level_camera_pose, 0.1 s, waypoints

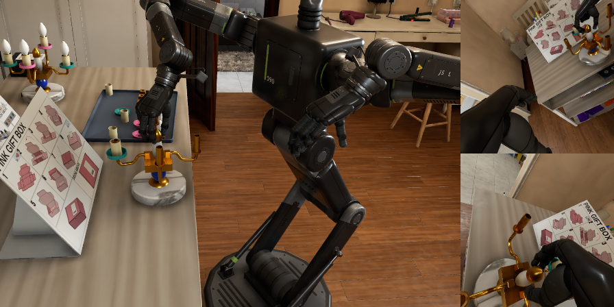R -171 607 1065, -1 100 1, -53 1 -85, 32, tips 15 23 125, 24 70 125, 6 70 125, -10 40 62, -22 40 56. L 214 469 816, -1 100 0, 97 1 23, 96, tips 15 12 123, 21 -106 124, 4 -106 125, -13 -107 122, -28 -104 102. Base. Camera 1652, 3 52 85, 100 -5 0
R457652516499600501447501415032t500500500i500500500m500500500r500500500l500500500 L553617454499600500597501523096t500500500i500500500m500500500r500500500l500500500 B500500500

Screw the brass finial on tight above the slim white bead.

R457652516500600501503501400032t500500499m500501501r500500503l501500502 L553617454500600500597500523096 B500499500
